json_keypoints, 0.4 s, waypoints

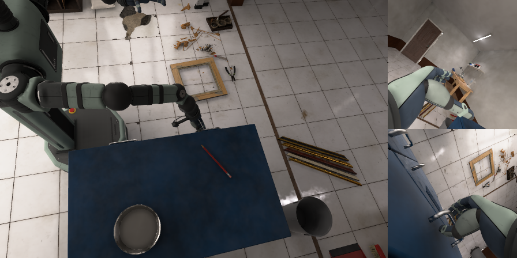R 668 -313 764, 39 -70 -60, 12 68 -72, 34, tips 13 16 104, 18 63 105, 3 63 105, -10 63 102. L 513 65 1137, 38 -92 11, -91 -40 -12, 81, tips 13 10 103, 18 -89 104, 3 -89 105, -11 -90 102. Camera 460 -681 1727, 17 37 -91, 98 -20 10
{"right": {"points": [621.0, -229.2, 836.1, 665.0, -331.6, 783.9, 671.4, -294.5, 744.8], "thumb": [12.6, 15.9, 104.4], "index": [17.6, 62.7, 105.2], "middle": [3.4, 62.7, 105.2], "ring": [-10.4, 63.1, 102.3]}, "left": {"points": [466.9, 174.8, 1123.7, 467.2, 44.8, 1130.4, 558.7, 84.6, 1142.9], "thumb": [12.6, 10.3, 103.3], "index": [17.8, -89.0, 104.3], "middle": [3.3, -89.5, 105.3], "ring": [-10.6, -90.1, 102.1]}}

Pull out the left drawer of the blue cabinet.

{"right": {"points": [621.0, -229.2, 836.1, 665.8, -326.8, 778.9, 670.5, -299.3, 749.8], "thumb": [12.7, 23.2, 104.4], "index": [17.6, 54.6, 105.3], "middle": [3.4, 54.6, 105.2], "ring": [-10.4, 54.6, 102.3]}, "left": {"points": [467.0, 174.8, 1123.6, 467.2, 44.9, 1130.3, 558.8, 84.7, 1142.9]}}
